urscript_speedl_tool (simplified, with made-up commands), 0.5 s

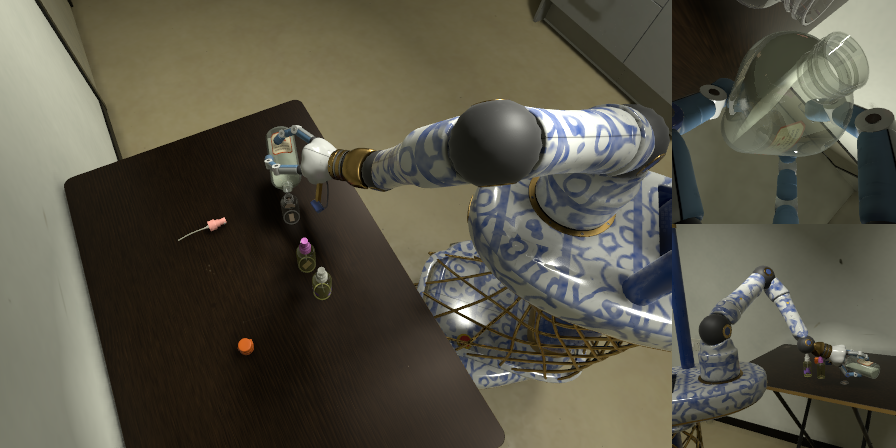R -113 746 576, -81 39 44, -45 -89 -3, 55, tips 0 -51 146, 19 17 144, -24 18 144. Camera 859, 1 88 48, 100 -1 0

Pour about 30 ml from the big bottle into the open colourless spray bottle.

speedl(in_tool([0.001, -0.001, 0.000, -0.01, 0.00, 0.00]), a=5)
rq_move(183)
set_thumb([0.000, 0.000, 0.000])
set_index([0.000, 0.000, 0.000])
set_middle([0.000, 0.000, 0.000])
